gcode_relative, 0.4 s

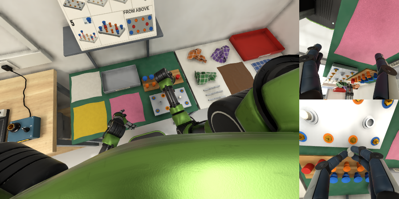R 448 -235 894, -1 8 -100, -18 98 8, 6, tips 0 -11 145, 12 12 146, -12 12 146. L 300 83 882, 12 -32 -94, 94 35 0, 126, tips 0 75 145, 12 -74 147, -12 -74 147. Base. Head -15 69. Camera 85 -14 1730, 35 -9 -93, -26 -97 0

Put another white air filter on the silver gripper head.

T1 G91 G1 X-39.5 Y26.9 Z-0.1 A0.0 B0.0 C0.0 S0.0
